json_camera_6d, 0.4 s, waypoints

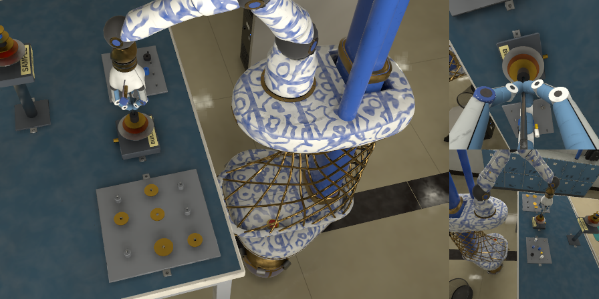R -248 -121 1385, -4 58 81, -88 -40 24, 0, tips 0 -8 146, 7 2 146, -4 8 146. Base. Camera 2028, 3 -58 -82
{"arm": {"position": [-0.248, -0.121, 1.385], "rotation": [-0.469, 0.709, -0.527, -0.882, -0.404, 0.241], "gripper": 0.000, "thumb": [0.000, -0.008, 0.146], "index": [0.007, 0.002, 0.146], "middle": [-0.004, 0.008, 0.146]}, "base": [0.000, 0.000, 0.000]}

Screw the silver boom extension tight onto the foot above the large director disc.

{"arm": {"position": [-0.246, -0.123, 1.386], "rotation": [-0.982, 0.129, -0.140, -0.186, -0.807, 0.560], "gripper": 0.000, "thumb": [0.001, 0.001, 0.141], "index": [-0.008, 0.003, 0.139], "middle": [0.002, -0.010, 0.137]}, "base": [0.000, 0.000, 0.000]}
